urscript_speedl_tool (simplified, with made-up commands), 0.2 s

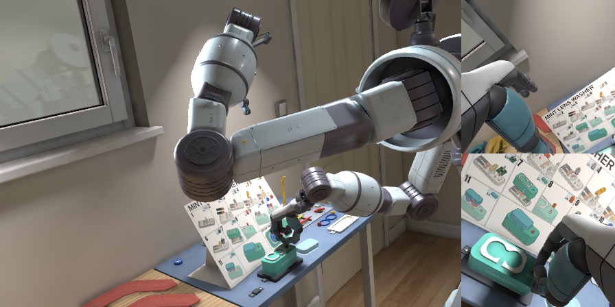R 99 667 1330, -2 100 2, -73 -3 68, 0, tips 24 49 134, 28 66 136, 8 54 93. L -33 181 1259, 0 100 0, 73 0 -68, 119, tips 22 14 152, 30 -130 154, 6 -130 154. Base. Camera 740, -3 24 97, 99 14 0

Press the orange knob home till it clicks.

right: speedl(in_tool([0.000, -0.001, 0.030, 0.00, 0.00, 0.00]), a=5)
right: rq_move(255)
right: set_thumb([0.005, 0.027, -0.019])
right: set_index([0.004, -0.040, -0.023])
right: set_middle([0.000, 0.000, -0.016])
left: speedl(in_tool([0.000, 0.000, 0.000, 0.00, 0.00, 0.00]), a=5)
left: rq_move(0)
left: set_thumb([0.000, 0.000, 0.000])
left: set_index([0.000, 0.000, 0.000])
left: set_middle([0.000, 0.000, 0.000])
set_base([0.000, 0.000, 0.00])
